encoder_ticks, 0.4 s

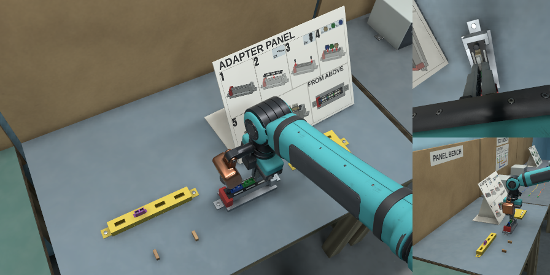R joints -11 -7 116 0 70 -86, 560 94 71, 0 0 -100, -99 -12 0, 5. Camera 124 390 965, 54 -20 -82, -34 -94 0
1927,1970,3371,2049,2849,1065,5

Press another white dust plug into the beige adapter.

1927,1972,3370,2049,2849,1065,0
